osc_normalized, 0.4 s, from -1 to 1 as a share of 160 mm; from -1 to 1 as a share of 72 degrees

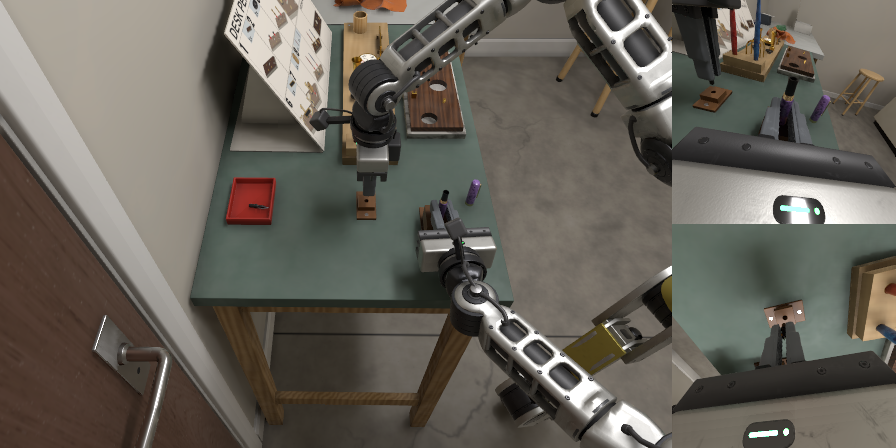R 400 -466 911, 0 0 -100, -40 -92 0, 7. L 307 -375 908, -32 -93 -17, -94 33 0, 13. Base. Camera 660 29 1553, -22 -55 -80, -92 38 -1

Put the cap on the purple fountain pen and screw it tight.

[-0.212, 0.219, 0.393, 0.000, 0.000, 0.000, 0.99, 0.000, 0.000, 0.000, 0.000, 0.000, 0.000, 0.98, 0.000, 0.000, 0.000]
